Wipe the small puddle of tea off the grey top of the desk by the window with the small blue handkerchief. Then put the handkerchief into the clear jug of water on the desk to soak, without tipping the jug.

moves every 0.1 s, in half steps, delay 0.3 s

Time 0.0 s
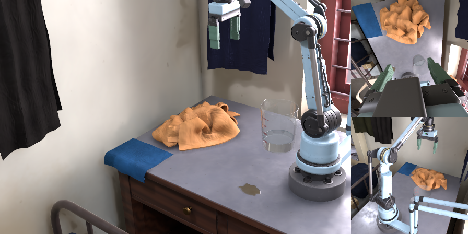C527 R531626622500600500566500576094

hold
R486512497
R467528491500500500494
R444548486
R424564481500500500491
R414572479
R411574477500500500494
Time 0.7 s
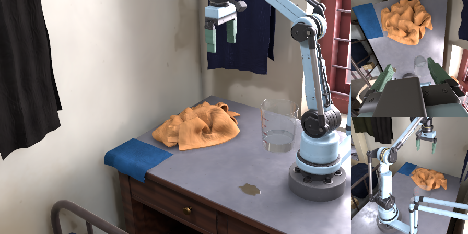C527 R527630621500600500565500576094

R411572477
R411574477500498502496
R412574479
R411574478500500502496
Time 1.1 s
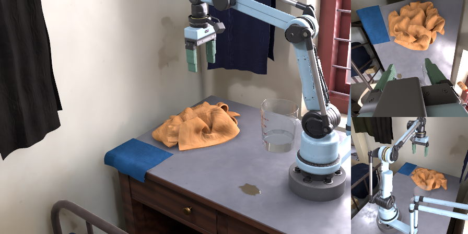C527 R510644616501600500566499575081

R411574478500500500500
R411574477500500500496
R413574477
R413576477500500502497
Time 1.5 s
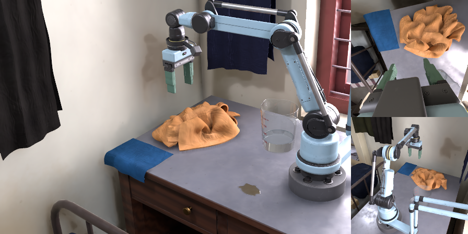C527 R492659612500600500565500576073

R418578480
R428580482
R440580485500498500500
R448582487
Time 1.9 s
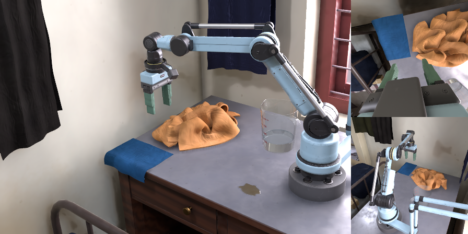C527 R474675607500600500565500576066

R455584490
R463586492
R471580492
R480568496
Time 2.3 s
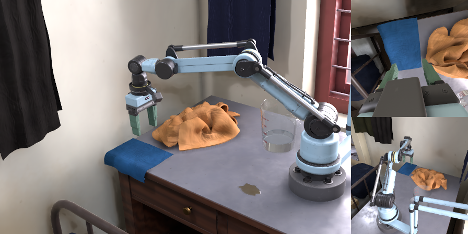C527 R462691605500600500564500576066

R488544497
R494520499
hold
hold
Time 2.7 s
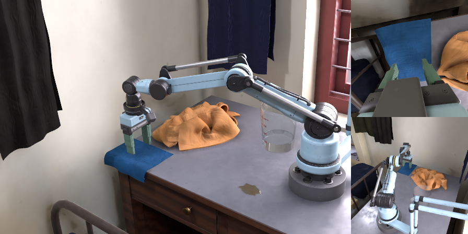C527 R457707603500600500565500576066

R500500500
R500508500
R500518500
R500520500
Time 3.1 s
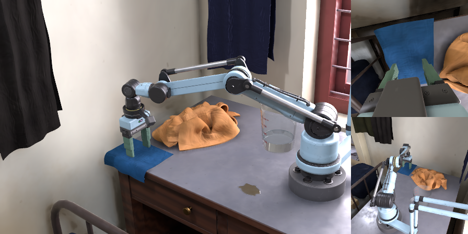C527 R456708603500600500564500576066

R500516500
hold
R500504500
R500504500500500500490
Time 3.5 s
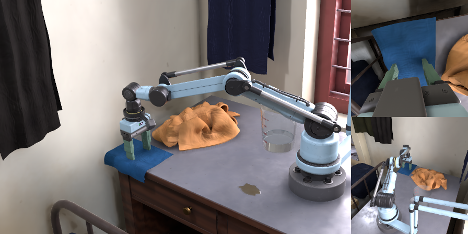C527 R456711603500600500564500576066

R500504500500500500490
R500504500500500500490
hold
R500504500500500500490
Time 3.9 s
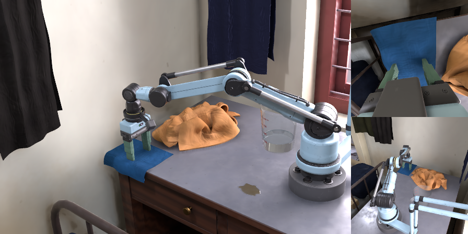C527 R456711603500600500564500576066

R500504500500500500490
R500504500500500500490
R500504500500500500490
R500504500500500500490
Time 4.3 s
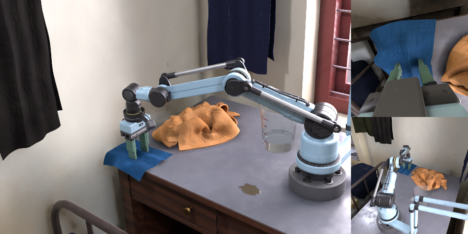C527 R456711603500600500564500576047

hold
hold
R500504500498500500490
R500504500498500500490
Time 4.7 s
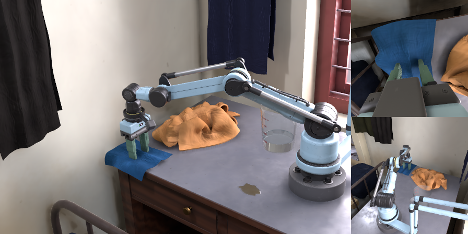C527 R456711603500600500564500576040

R500504500500500500490
hold
R500504500500500502490
R500504500500500502490
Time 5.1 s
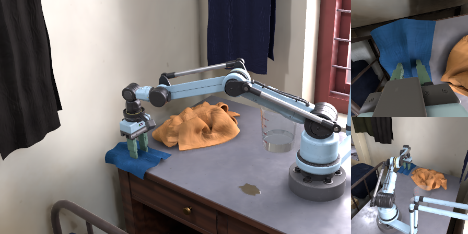C527 R456711603501600500564500576034

R500504500500500500490
hold
hold
R500504498500500500491
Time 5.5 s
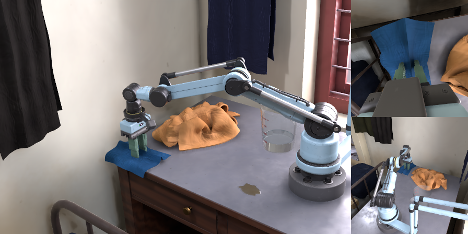C527 R456711603500600500565500576027

R500504498500500500491
hold
R498504500498500502495
hold
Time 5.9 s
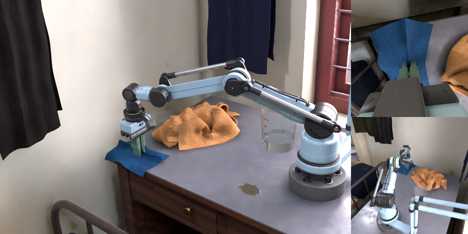C527 R457711603500600500565499576008

hold
R500504500500500500500
hold
hold
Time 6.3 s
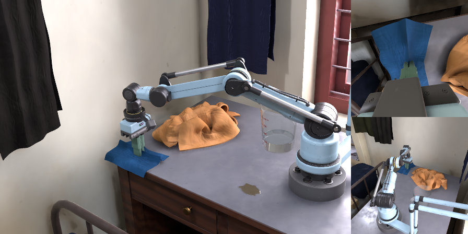C527 R456711603500600500565500576002

R505480497
R512452492
R521422486500500498500
R533408481
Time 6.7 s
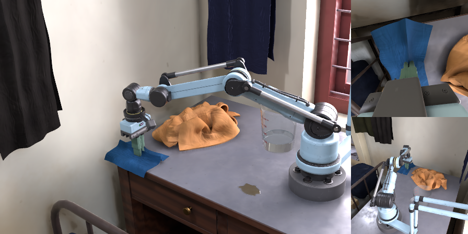C527 R457711603500600500565500576002

R551412472501500496500
R567424463
R583448457501500496500
R592470453501500494500
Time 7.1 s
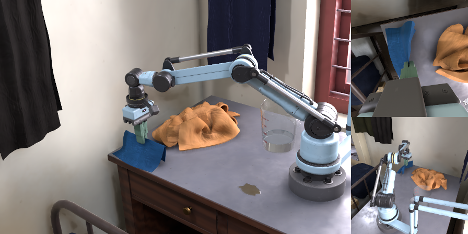C527 R462696600501600500565499576002

R597490449502500492500
R600502446502500492500
R600508446502500492500
R599510448
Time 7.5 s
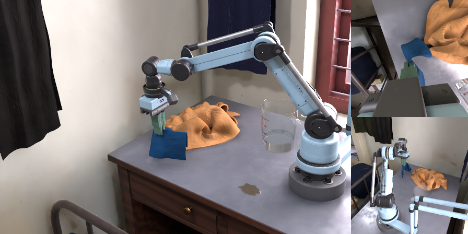C527 R478686591503600501565497576002

R599510448501500494500
R599512448499500494500
R597516447500500492500
R593522447502500492500
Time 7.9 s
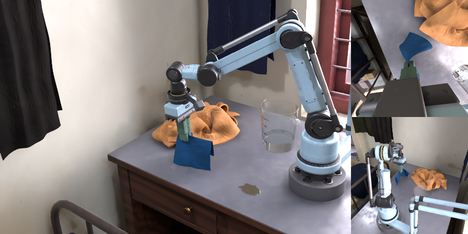C527 R499688581507600502564494576002

R582528450
R571534456501500496500
R558542459
R550548460
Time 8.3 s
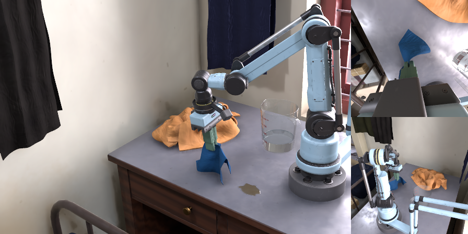C527 R518691570511599504564490576002

R543554462
R539556463
R531552470
R524544476
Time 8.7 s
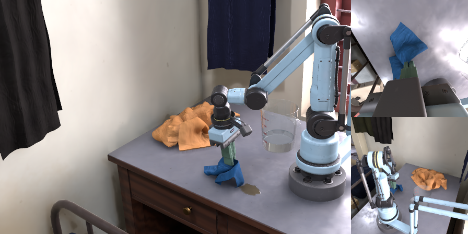C527 R529700562512599504564489576002

R513526486
hold
hold
hold
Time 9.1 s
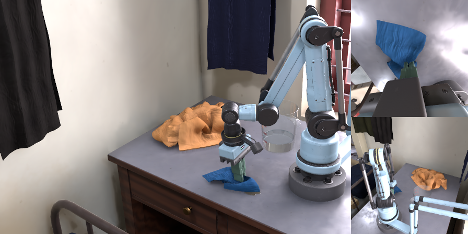C527 R535710556512599504564489576002

R501502496
R507502479
R513502458
R517500442
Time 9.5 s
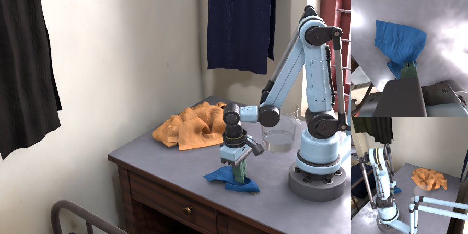C527 R535710556512599504564490576002

R520500437
R523502440
R528500447
R534500466
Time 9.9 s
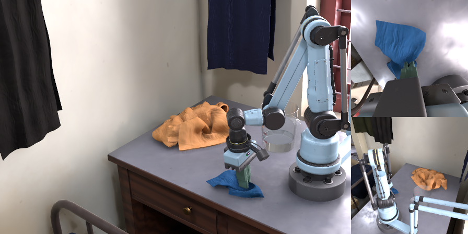C527 R538710547512599504564489576002

R536500487
R535498510
R531498525
R515498544
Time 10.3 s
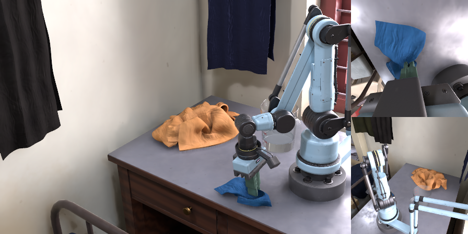C527 R544710539512599504564489576002

R496500556
R482500562
R479502561
R474502552
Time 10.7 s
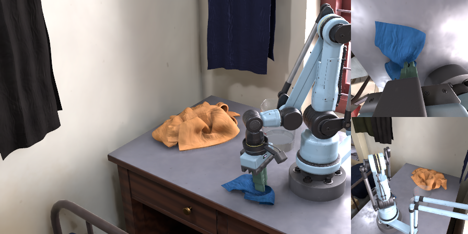C527 R548710545512599503564490576002

R472502537
R472502514
R477502495
R492504472
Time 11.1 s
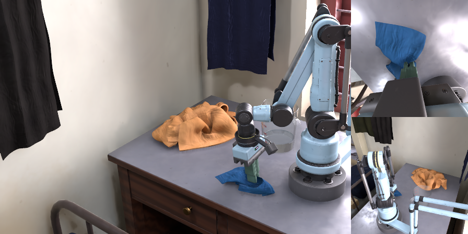C527 R544710556512599503564490576002

R506504454
R516502446
R519502451
R515502468
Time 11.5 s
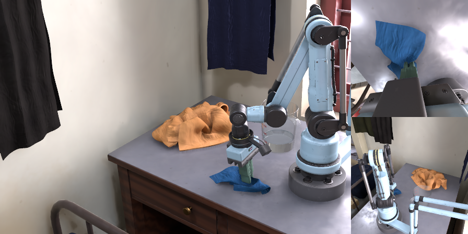C527 R540710554512599504564489576002

hold
hold
hold
R502476500498500500500
